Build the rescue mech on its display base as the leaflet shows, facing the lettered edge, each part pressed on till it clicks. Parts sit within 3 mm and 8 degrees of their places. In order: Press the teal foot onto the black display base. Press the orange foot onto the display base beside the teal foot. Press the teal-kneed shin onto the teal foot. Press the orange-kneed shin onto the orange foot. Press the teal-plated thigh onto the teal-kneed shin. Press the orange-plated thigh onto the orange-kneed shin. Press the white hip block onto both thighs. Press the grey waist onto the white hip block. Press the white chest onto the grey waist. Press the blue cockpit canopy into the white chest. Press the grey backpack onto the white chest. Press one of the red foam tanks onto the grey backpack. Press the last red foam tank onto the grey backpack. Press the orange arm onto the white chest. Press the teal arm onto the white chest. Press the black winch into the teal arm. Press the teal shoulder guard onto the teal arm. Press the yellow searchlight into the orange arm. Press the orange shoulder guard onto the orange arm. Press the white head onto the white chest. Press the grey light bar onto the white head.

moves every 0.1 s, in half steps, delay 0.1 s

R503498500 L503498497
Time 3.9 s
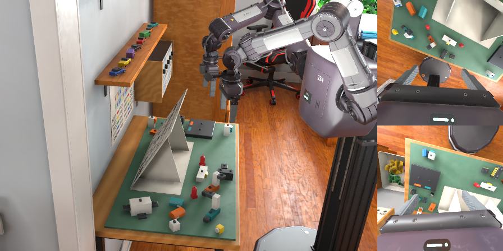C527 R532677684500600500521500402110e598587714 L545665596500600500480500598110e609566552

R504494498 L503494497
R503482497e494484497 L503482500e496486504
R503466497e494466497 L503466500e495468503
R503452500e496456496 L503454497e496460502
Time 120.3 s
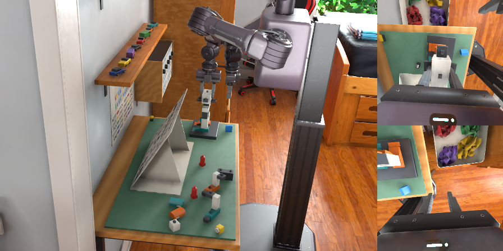C527 R563708746500600500514500599036e616608786 L532693706500600500599500484039e519590641

L500512497
L500504497
L500502497
hold
hold
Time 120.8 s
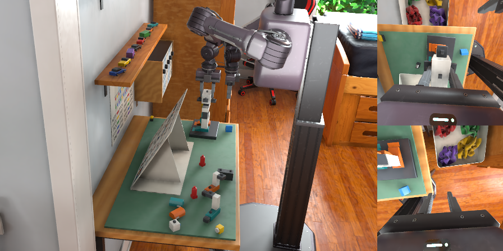C527 R562708746500600500514500599036e616608786 L532693707500600500599500484039e519590641

L501502496500500500513
L501500496
hold
L501500499
hold
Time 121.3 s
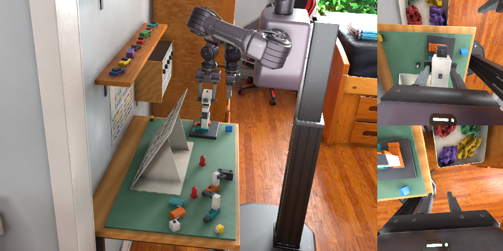C527 R562708746500600500514500599036e616608786 L532693706500600500599500484052e518591641

hold
hold
L501496496
L501486496
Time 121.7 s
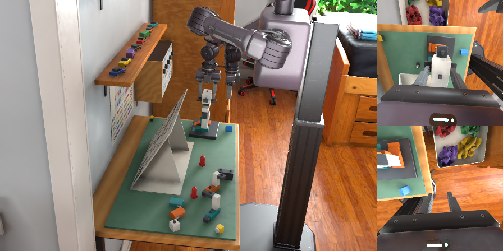C527 R562708746500600500514500599036e616608786 L532693706500600500599500484052e519591641

L501474499e503480497
L503460497
R503498497500500500526 L504454493
R501500496500508500500 L507462474
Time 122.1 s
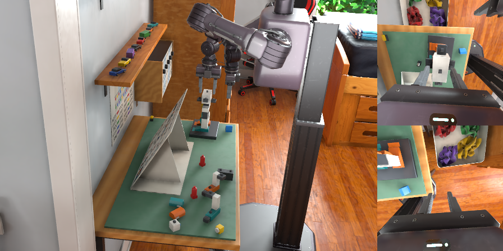C527 R562708746500600500514500599036e616608786 L532687706500600500599500484052e519587640

R500500492500516500500 L510478450500500500524
R502506477500528500500 L516496420
R504514463500542500500 L521512395e472494429
R507524447501554499500 L523524381
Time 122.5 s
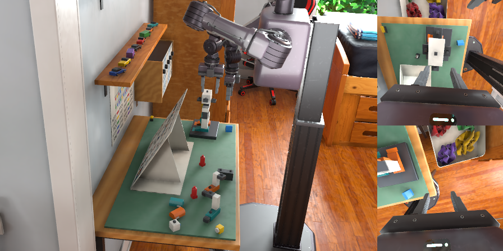C527 R562709744500600500526500597053e614608786 L534683696500600500599500484052e515583630

R511530434501562501500e428514502 L523534378
R513532431501566501500e426528495 L522546380500502500500
R516532434500566500500e426530493 L521552384
R514530437499568501500e426528487 L519556386
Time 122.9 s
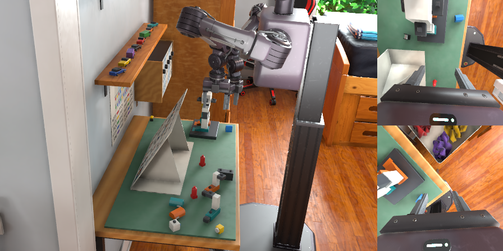C527 R564715731500600501566499575062e599611787 L539691670500600501599500484076e509585612

R512530438500568500500e426536484 L519560386
R505528437500564500500e424544474 L518562387
R498524439500560500500e426542468 L515560387e504562394
R490520451500550500500e437534468 L517558386500502500500e521590354
